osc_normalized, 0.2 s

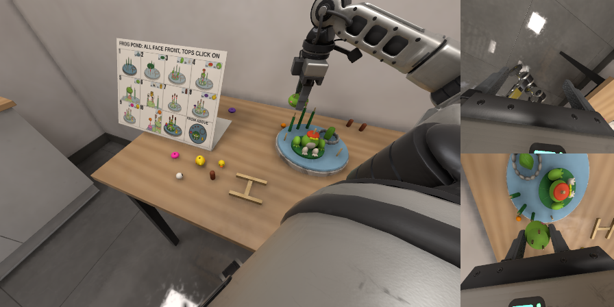R 320 -500 154, 1 -1 -100, -66 75 -2, 45. L 380 310 133, 0 0 -100, 70 -71 0, 110. Base. Head -40 47. Camera 102 -51 401, 53 -44 -73, -64 -77 0

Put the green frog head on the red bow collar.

[-0.279, 0.055, -0.027, -0.002, -0.002, -0.034, 0.38, 0.000, 0.000, 0.000, 0.000, 0.000, 0.000, -1.00, 0.000, 0.000, 0.000, 0.000, 0.000]
